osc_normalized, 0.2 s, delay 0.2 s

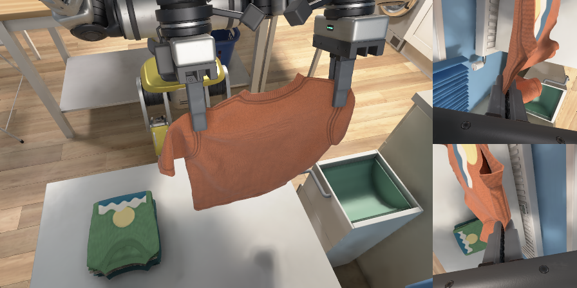R 476 -37 1146, 40 0 -92, 92 0 40, 2. L 477 189 1145, 41 0 -91, -91 10 -40, 3. Base. Camera 748 -79 1439, -60 15 -79, 24 97 1

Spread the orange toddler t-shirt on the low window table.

[-0.110, 0.000, -0.398, 0.009, 0.251, -0.001, 1.00, -0.114, 0.000, -0.397, 0.006, 0.252, -0.006, 0.93, 0.000, 0.000, 0.000]
